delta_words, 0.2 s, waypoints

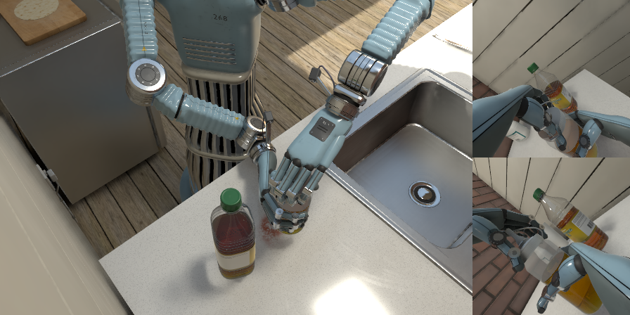R 128 777 461, 93 0 -37, -37 0 -93, 66, tips 16 41 128, 25 123 127, 6 122 126, -11 127 123, -28 140 106. L 100 697 469, 1 100 0, 66 -1 75, 69, tips 20 -46 129, 23 -134 127, 6 -129 127, -11 -127 122, -27 -130 107. Camera 867, -2 80 60, 100 3 0

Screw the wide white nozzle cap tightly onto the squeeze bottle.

R right 0 ccw 1 close 15t500507501i498489500m500495499r500498500l500499501 L left 1 down 1 away 1 cw 8 tipleft 1 close 15t494489500i501512500m500508499r500500500l500500500
